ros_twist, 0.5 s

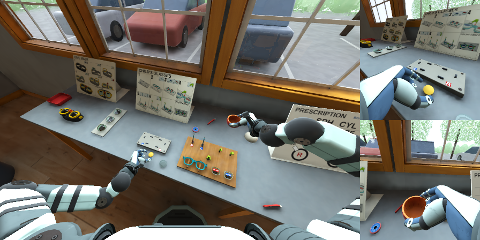R 499 -259 223, 48 50 -72, 72 -70 0, 39, tips 13 7 105, 13 80 106, 5 38 54, -8 36 48. L 419 177 27, 45 -60 -67, -80 -60 0, 25, tips 13 -13 104, 13 -65 105, 5 -37 62, -8 -34 56. Base. Head 0 49. Camera 130 0 648, 66 0 -75, 0 -100 0

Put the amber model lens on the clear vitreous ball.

right_twist: {linear: {x: -0.001, y: 0.001, z: 0.000}, angular: {x: 0.00, y: 0.00, z: 0.00}}
right_gripper: {position: 0.024}
right_thumb: {thumb_x: 0.000, thumb_y: 0.000, thumb_z: 0.000}
right_index: {index_x: 0.000, index_y: 0.000, index_z: 0.000}
right_middle: {middle_x: 0.000, middle_y: 0.000, middle_z: 0.000}
right_ring: {ring_x: 0.000, ring_y: 0.000, ring_z: 0.000}
left_twist: {linear: {x: 0.011, y: -0.014, z: -0.032}, angular: {x: 0.01, y: 0.00, z: 0.00}}
left_gripper: {position: 0.025}
left_thumb: {thumb_x: 0.000, thumb_y: 0.000, thumb_z: 0.000}
left_index: {index_x: 0.000, index_y: 0.000, index_z: 0.000}
left_middle: {middle_x: 0.000, middle_y: 0.000, middle_z: 0.000}
left_ring: {ring_x: 0.000, ring_y: 0.000, ring_z: 0.000}
cmd_vel: {linear: {x: 0.000, y: 0.000}, angular: {z: 0.000}}
head: {pan: 0.00, tilt: 0.00}
